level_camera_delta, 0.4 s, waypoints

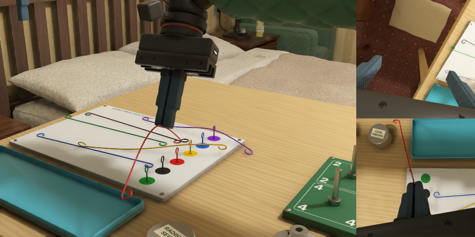R -19 228 601, -19 87 -45, -93 -1 37, 1. L -359 115 910, 0 100 0, 91 0 -42, 110. Camera 329, 0 35 94, 100 0 0

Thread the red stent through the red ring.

R506501501500494499504 L500501500500500500500
